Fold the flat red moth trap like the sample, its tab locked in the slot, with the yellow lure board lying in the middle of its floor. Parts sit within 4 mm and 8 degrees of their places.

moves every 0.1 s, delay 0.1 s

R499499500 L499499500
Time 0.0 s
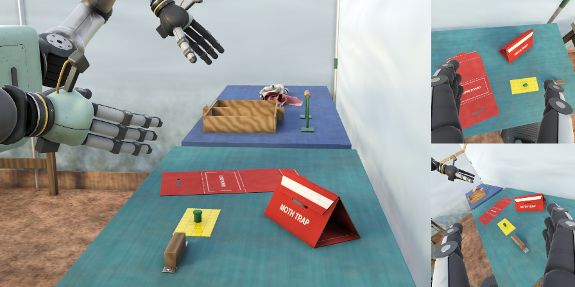C514 R462539467552517584576536445126t500425645i523574647m500574647r477574647e342518409 L493528602560576475465497406126t500576645i523426647m500426647r477426647e413498678

B499503502
B496510507
L499500502 B493521515
B489531522
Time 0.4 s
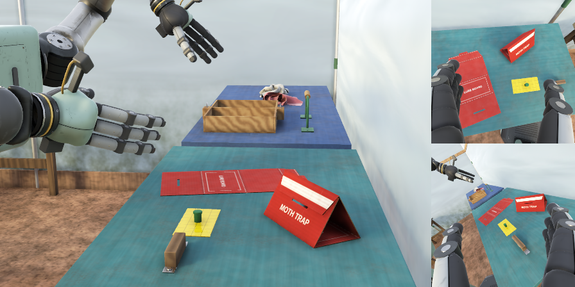C514 R463539469552516584576537446126t500425645i523574647m500574647r477574647e344518411 L493528604561576476466497406126t500576645i523426647m500426647r477426647e412498681

B485541529
B482548534
B479555539
B478558541
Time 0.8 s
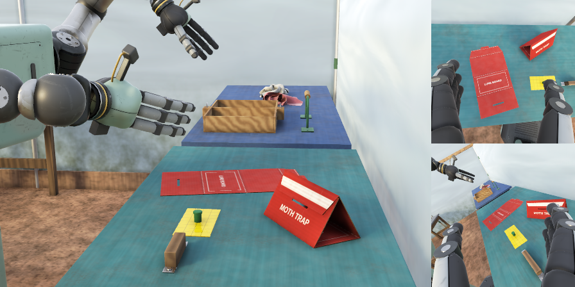C514 R474539501543517589581536454126t500425645i523574647m500574647r477574647e358517428 L491528639563576482475497403126t500576645i523426647m500426647r477426647e404499702

L498499500 B476562544
B476562545
B476562545
B478559543
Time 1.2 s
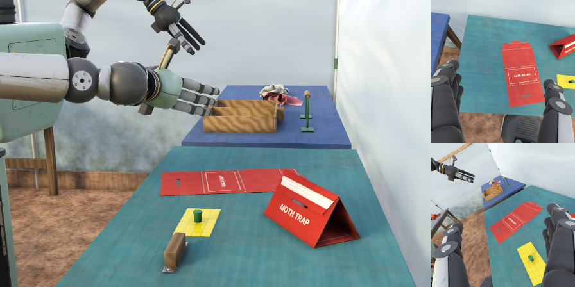C514 R483539546531517594586537465126t500425645i523574647m500574647r477574647e378518457 L482528684564576490488497401126t500576645i523426647m500426647r477426647e388498735

B479555540
B481549536
B484543531
B487535525
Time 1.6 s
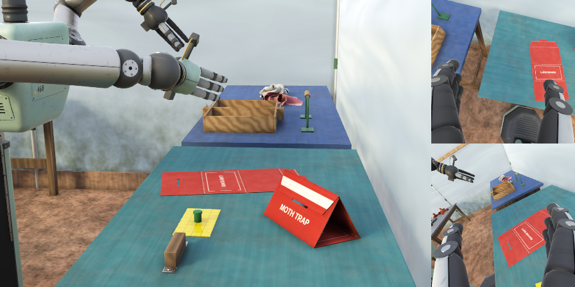C514 R487539586520517597590536475126t500425645i523574647m500574647r477574647e394518486 L470528723565576497500497400126t500576645i523426647m500426647r477426647e370498763

B491525518
B495515511
R499500497
hold
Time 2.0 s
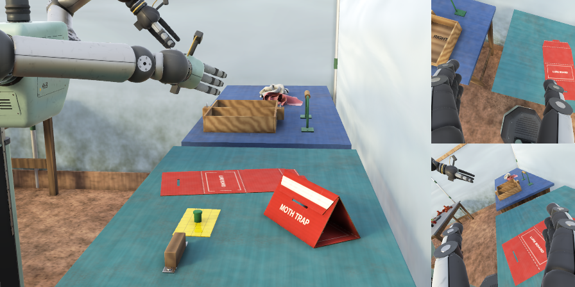C514 R487539602515517597591536479126t500425645i523574647m500574647r477574647e400518501 L463529739565576500505496400126t500576645i523426647m500426647r477426647e360498776

hold
hold
hold
hold
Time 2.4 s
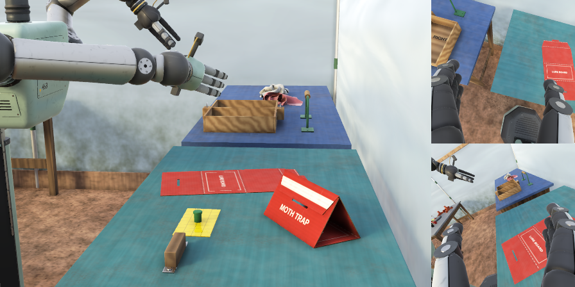C514 R487539600515516597591537479126t500425645i523574647m500574647r477574647e400518500 L464528737565576501504497400126t500576645i523426647m500426647r477426647e360498776

hold
hold
hold
hold
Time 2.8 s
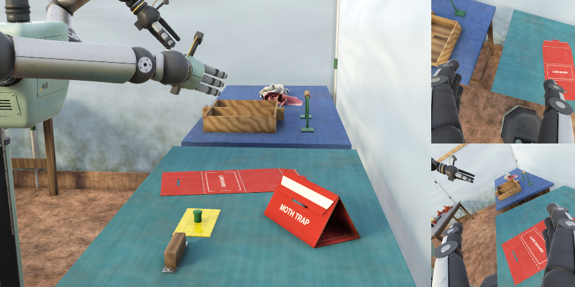C514 R487539601515517597591536479126t500425645i523574647m500574647r477574647e400518501 L464528738565576501505497400126t500576645i523426647m500426647r477426647e359498776

R499498500 L498498500
R498494500e501495500 L498494500e501494500
R498487500e501487500 L499487500e501487500
R499479500e501481500 L499480500e501481500
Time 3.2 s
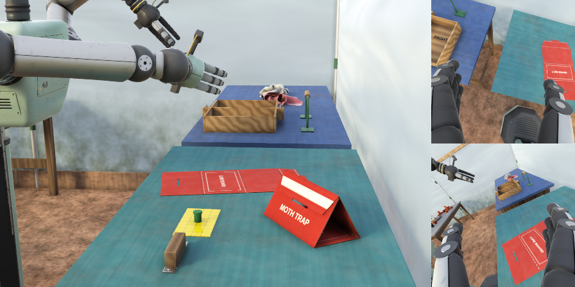C514 R487537601515517597591537479126t500425645i523574647m500574647r477574647e400517501 L464526738565576501504497400126t500576645i523426647m500426647r477426647e359498776

R499474500e501479501 L499475500e501477499
R499476500e501480500 L499476500e501477499
R499478500e501480500 L498477500e501478500
R499478499e501479500 L498478500e501478500
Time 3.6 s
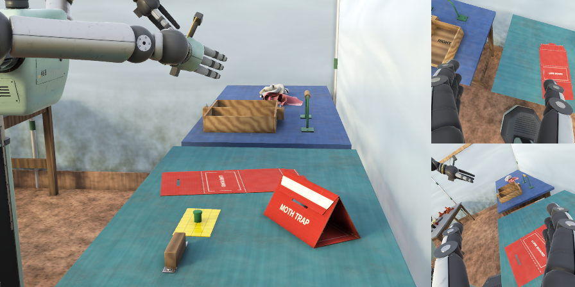C514 R487527601515517597591537479126t500425645i523574647m500574647r477574647e400508501 L464516738565576501505497400126t500576645i523426647m500426647r477426647e359488776

R498478499e500478500 L499479500e501479500
R498480500e501480500 L499480500e502480500
R499480500e501480501 L499480500e501480500
R499481500e501481501 L499481500e501481500
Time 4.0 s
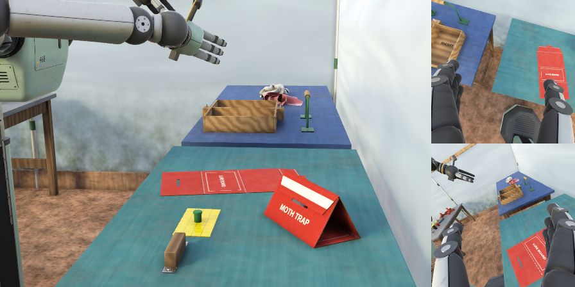C514 R487518601515517597591537479126t500425645i523574647m500574647r477574647e400499501 L464507738565576501504497400126t500576645i523426647m500426647r477426647e359479776

R499483500e501483500 L498483500e501483501
R499488500e502485500 L498488499e501486502
Re501491500
L499499500
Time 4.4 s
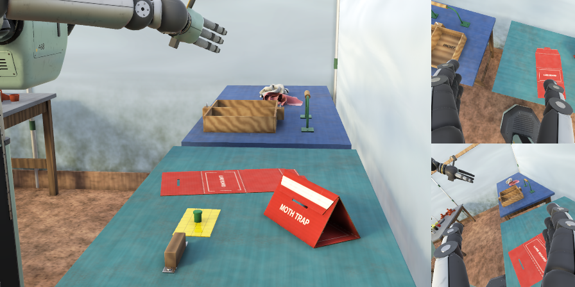C514 R487512601515517597591536479126t500425645i523574647m500574647r477574647e400491501 L464501738565576501505497400126t500576645i523426647m500426647r477426647e359472776

hold
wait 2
Li500499500r500499500
R498499500 Li500494497r500494497
Li500484492r500484492
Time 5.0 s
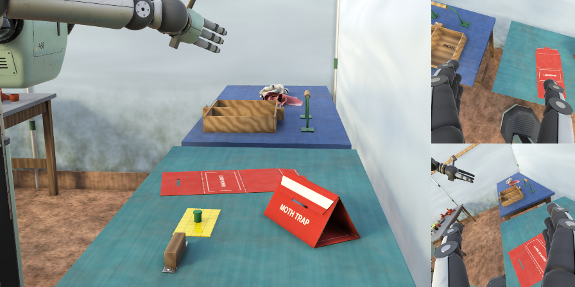C514 R487512601515517597591536479126t500425645i523574647m500574647r477574647e400491501 L464502738565576501504497400126t500576645i523426647m500426647r477426647e359472776

Li500480489r500480489
Li500482489r500482489
Li500487491r500487491
Li500490492r500490492
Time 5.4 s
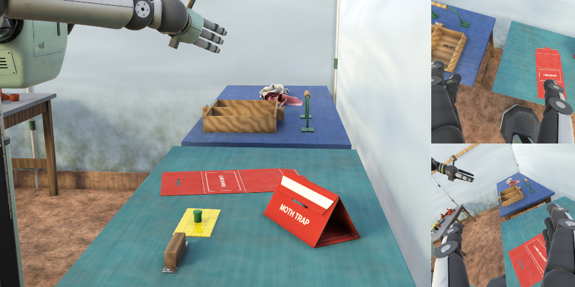C514 R487512601515517597591536479126t500425645i523574647m500574647r477574647e400491501 L464502738565576501505497400126t500576645i523407637m500426647r477407637e359472776

hold
hold
Rt500502501i500499500m500499500r500499500
Rt500519507i500488505m500488505r500488505
Rt500553510i500466510m500466510r500466510
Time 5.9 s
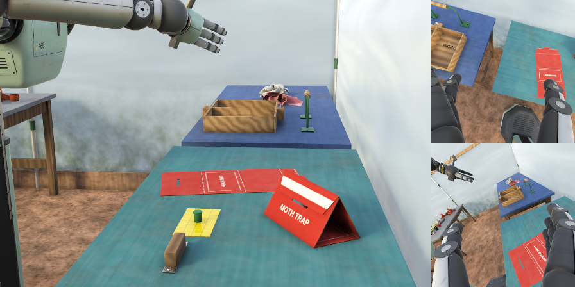C514 R487512601515517597591536479126t500425645i523574647m500574647r477574647e400491501 L464502738565576501505497400126t500576645i523398630m500426647r477398630e359472776

Rt500583501i500451509m500451509r500451509
Rt500601477i500452505m500452505r500452505
Rt500577474i500462500m500462500r500462500
hold
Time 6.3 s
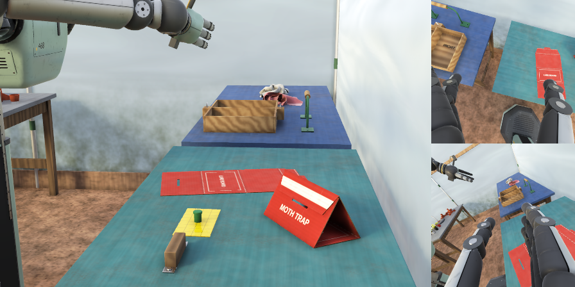C514 R487512601515517597591536479021t500493653i523531657m500531657r477531657e400491501 L464502738565576501504497400126t500576645i523398630m500426647r477398630e359472776

Rt500519488i500492499m500491499r500492499
Rt500507494i500493495m500480494r500493495
Rt500496499i500494482m500475481r500494482
Rt500484501i500495464m500475462r500495464
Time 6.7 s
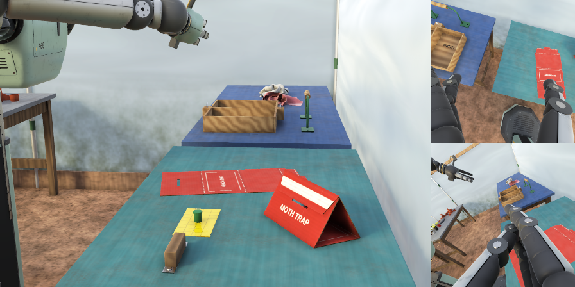C514 R487512601515517597591536479000t500521643i523510655m500531657r477510655e400491501 L464502738565576501505497400126t500576645i523398630m500426647r477398630e359472776

Rt500482500i500502458m500484459r500502458
Ri500509471m500484463r500509471
Rt500487502i500509487m500488472r500509487
Rt500491501i500506496m500499489r500506496
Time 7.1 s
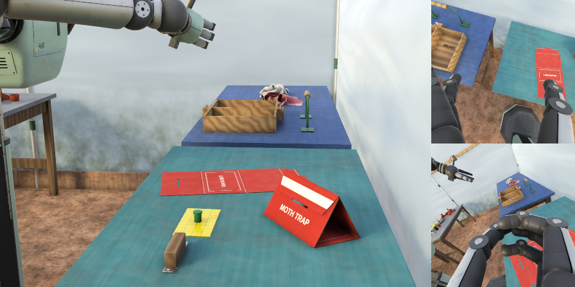C514 R487512601515517597591536479000t500506643i523505612m500514621r477505612e400491501 L464502738565576501505497400126t500576645i523398630m500426647r477398630e359472776

Rt500494501
R498501500500501502500t500496502m500500498 L500502498498499500500t500498500i500499499m500503500r500499499
R495507502499502508500t500499501m500499498 L504508491492496500500t500494500m500506500e502498499
R493514505499504515500t500500501 L509516482486492500500t500491500m500509500e504497500
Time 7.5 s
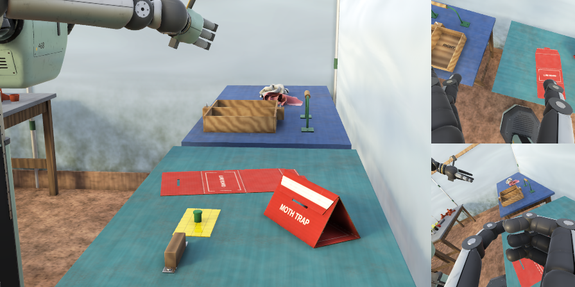C514 R487513601516517597590538479000t500499643i523510608m500513610r477510608e400491500 L464502737565576500505496400126t500575645i523398630m500427647r477398630e360472776

R491520507499506522500m500499499 L514523475480488500500t500490500m500510500
R489526509499508527500t500501501 L518528470475485501500t500490500m500510500
R488530511498510531500 L521533466470482503500t500492500m500510500
R487531512498511533500t500501501m500499500 L521535465469480504500t500493500m500511500
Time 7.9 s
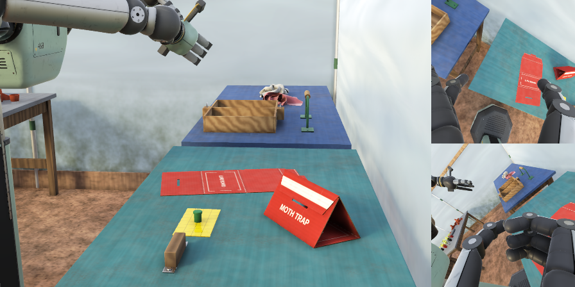C514 R484521604518523596572563471000t500499645i523511608m500512609r477511608e399492500 L470512727565575490522468408108t500564646i523399631m500439647r477399631e366474778

R486531511499513535500t500501500 L521536464468479505500t500494500m500510500
R486530510499514534500e503501502 L520534466468480507500t500494499m500504500
R486530510499515534500e504499501 L518533466468480509500t500493499m500503500
R487530510499517534500 L518533467469479510500t500501500i500499499m500506500r500499499
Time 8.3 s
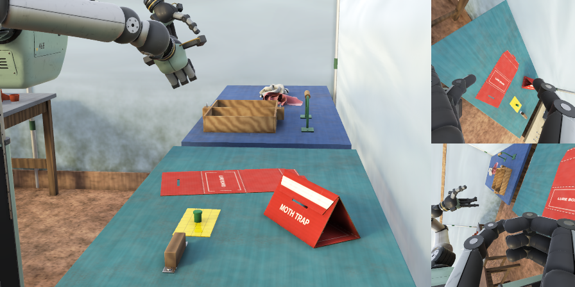C514 R479536609520535591526588461000t500499645i523511608m500512609r477511608e399494500 L479527711564573474550435442089t500557646i523399631m500450647r477399631e382485782

R487529510499518533500 L519532468470479511500t500504500m500499500
R488529510500518533500 L518532468470479512500t500501500m500500499
R489527509500519532500 L517530470471479513500t500495500i500498498m500499500r500498498
R489527509500521531500 L516529471471479515500t500491500i500499499m500511500r500499499
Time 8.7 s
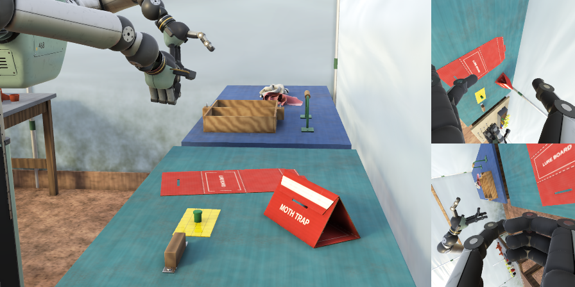C514 R474549613523547586470587461000t500499645i523511608m500511609r477511608e402496501 L488541697561569461573431494088t500557645i523400631m500451647r477400631e397499782

R488526509500522530500e512501506 L516529471471479516500t500498499i500498498m500500501r500498498
R488526509501522530500e514502508 L515529472472480516500t500498500m500498500
R490525508501523529500e514504507 L514528474473480517500i500496497r500496497
R490524508501525529500e515503507 L514527474473480519500t500499500
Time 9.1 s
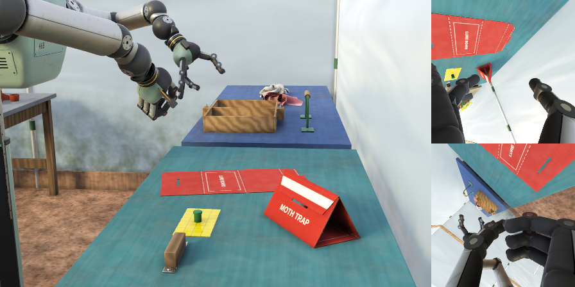C514 R469561617525557578425562478000t500499645i523511608m500511609r477511608e406497503 L495554684559564451580459543081t500552645i523400632m500454647r477400632e408515778

R491523508501525527500 L514525475474480519500i500498498
R491523508502526527500 L512526476475480520500i500499499r500499499
R491522507502527526500 L512525477476480521500
R491522507502528525500 L512524477476480522500
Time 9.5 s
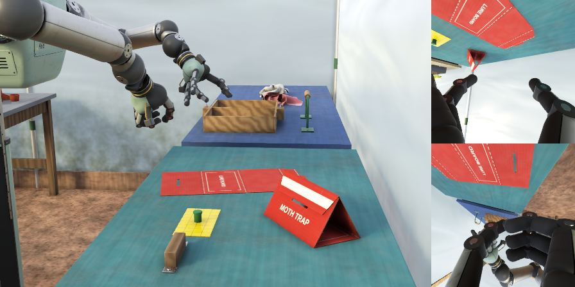C514 R466572620527567569404526513000t500499645i523511608m500511609r477511608e413500507 L502565673556561444568506573082t500551645i523398629m500451647r477397629e415530772

R491521507502528524500e520504514 L511523478476480522500
R491520506502529523500e520502515 L511523479477480522500
R492519506502530523500 L510522480478480523500
R492520506502531522500 L510522480478480524500
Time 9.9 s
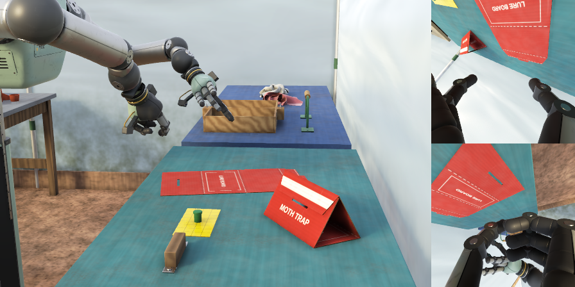C514 R462582623529575560415491552000t500499645i523511608m500511609r477511608e421502512 L507576663553559439534551579082t500551645i523397629m500451647r477397629e419543763

R493520506502532521500 L509521481478480525500
R494518505503532519500 L509519482479480525500
R494516505503533518500e519506521 L508519484480480525500
R493516505502533518500e521504525 L508519484481480526500
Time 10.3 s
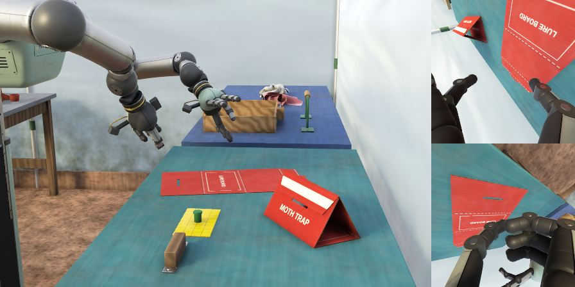C514 R460590626529582549454467583000t500499645i523511608m500511609r477511608e429506520 L512585655550558435487579560082t500551645i523397629m500451647r477397629e422554753

R494516505502534517500e520507526 L507518485481480526500
R495515505503535515500e518508524 L507517486482479527500
R495515504503535514500e516509525 L506517487483479527500
R495514503503535513500e515508526 L506515487483479527500
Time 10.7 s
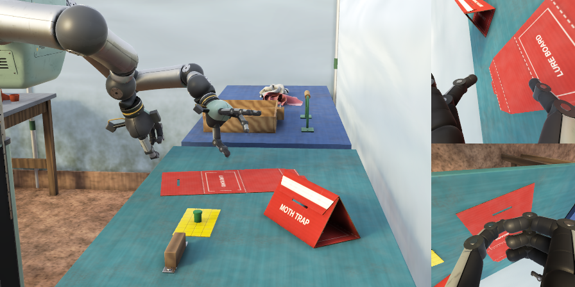C514 R458598628530588537509459591000t500499645i523511608m500511609r477511608e437509530 L516594649546558433441576526082t500551645i523397629m500451647r477397629e424562742

R495513503502535512500 L505514489484479527500
R496511503502532510500 L504513490486481525500
R497509503502529508500 L503511492487482523500
R496510502502525506500 L502511493490485519500
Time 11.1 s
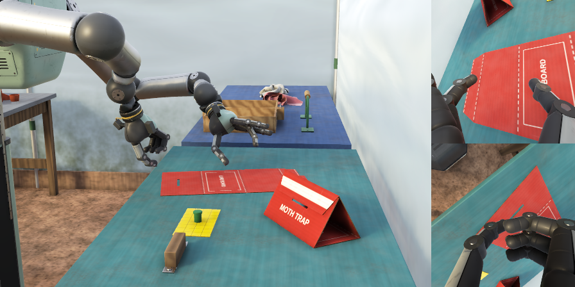C514 R456604629529592525558462572000t500499645i523511608m500511609r477511608e443513541 L519600644542560432413548488082t500551645i523397629m500451647r477397629e426568732

R497512502501519504500 L502513492493490513500
R496515502501512502500 L503515492496493508500
R497516502500505501500e501510506 L503516494498497504500
R497515501e500508503 L501514496
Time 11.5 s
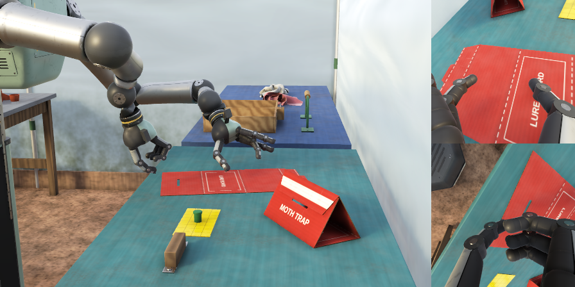C514 R455609630529594519579465551000t500499645i523511608m500511609r477511608e445518547 L521606641540561432408525469082t500551645i523397629m500451647r477397629e426570726

R499508500500500500500 L500507498
L499502499
hold
hold
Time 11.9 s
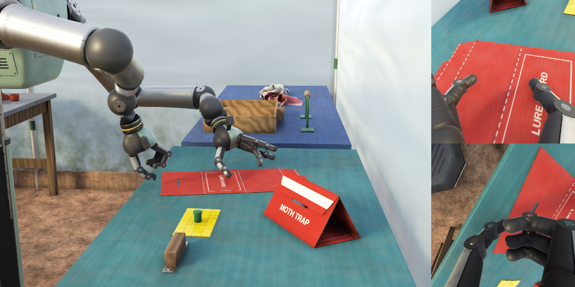C514 R455613630529594518579466550000t500499645i523511608m500511609r477511608e445520548 L521611640540561432408524468082t500551645i523397629m500451647r477397629e426571724

hold
hold
R498499500 L498498500
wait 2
R498499499
hold
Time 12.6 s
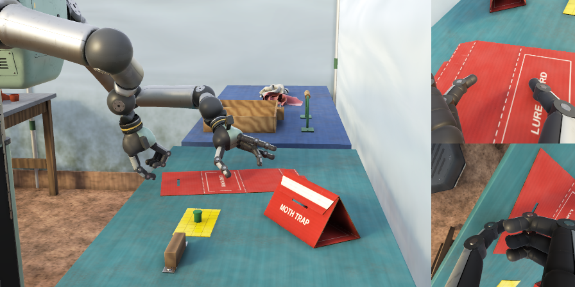C514 R455613630529594518579466550000t500499645i523511608m500511609r477511608e445520548 L521610640540561432408524468082t500551645i523397629m500451647r477397629e426571724

hold
R501502501
R503506502500501500500 L499499499
R502510501 L500503498
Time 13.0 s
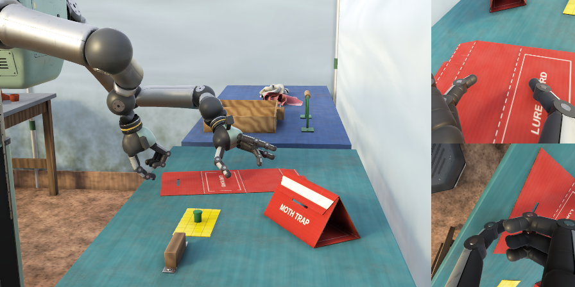C514 R455614630529594518579466550000t500499645i523511608m500511609r477511608e445520548 L521610640540561432408524468082t500551645i523397629m500451647r477397629e426571724

R501511500 L502508497
R500509500 L501509497500501500500
R499507499 L500508498
R499504500 L499506499
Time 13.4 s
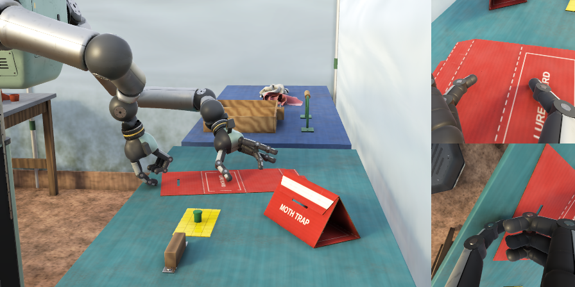C514 R456618631529594518580466550000t500499645i523511608m500511609r477511608e445523549 L522613639539561431408524469082t500551645i523397629m500451647r477397629e427571723

hold
hold
hold
R502500500t500498502
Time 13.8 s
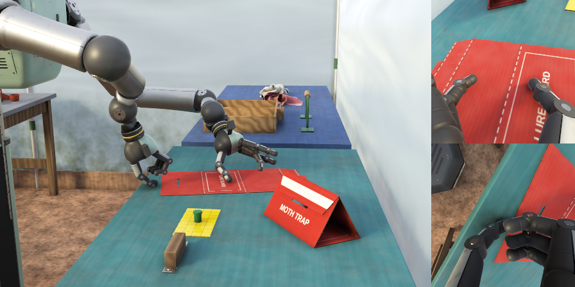C514 R456619631529594518580466550000t500502644i523511608m500511609r477511608e444524549 L522614639539561431408523469082t500550645i523397629m500451647r477397629e427571722

R504499501t500497502
R506499501t500497502
R506500501t500497502
R506500500
